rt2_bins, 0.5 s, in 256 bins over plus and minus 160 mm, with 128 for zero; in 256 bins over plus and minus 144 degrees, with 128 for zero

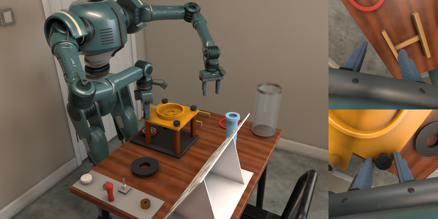R 329 -87 172, 0 0 -100, 70 -71 0, 39. L 469 280 152, 0 1 -100, -66 -75 -1, 58. Base. Camera 1029 -1023 818, -48 74 -47, 85 53 -4

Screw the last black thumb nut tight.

0 128 128 128 128 128 185 166 128 128 128 128 128 128 120 128 128 128
